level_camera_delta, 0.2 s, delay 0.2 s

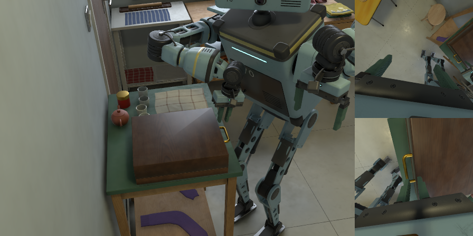R 132 862 1124, -18 98 -1, -96 -18 -23, 19. L 342 594 772, 0 100 0, -63 0 78, 110. Base. Camera 998, -3 60 80, 100 6 0

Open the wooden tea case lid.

R523516490497511499500 L500500500 B500500500
